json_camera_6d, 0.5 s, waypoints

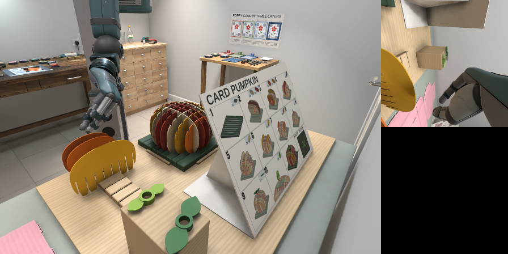R -227 -2 473, -46 86 -24, 74 21 -64, 3, tips 16 34 125, 16 60 125, 6 44 74. Base. Camera 1246, 1 -88 -47
{"arm": {"position": [-0.227, -0.002, 0.473], "rotation": [0.494, 0.470, 0.731, 0.740, 0.214, -0.637], "gripper": 0.003, "thumb": [0.016, 0.034, 0.125], "index": [0.016, 0.060, 0.125], "middle": [0.006, 0.044, 0.074]}, "base": [0.000, 0.000, 0.000]}

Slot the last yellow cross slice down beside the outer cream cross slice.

{"arm": {"position": [-0.226, -0.002, 0.473], "rotation": [0.494, 0.470, 0.732, 0.741, 0.213, -0.637], "gripper": 0.004, "thumb": [0.015, 0.034, 0.125], "index": [0.016, 0.060, 0.125], "middle": [0.006, 0.044, 0.073]}, "base": [0.023, 0.000, -0.029]}
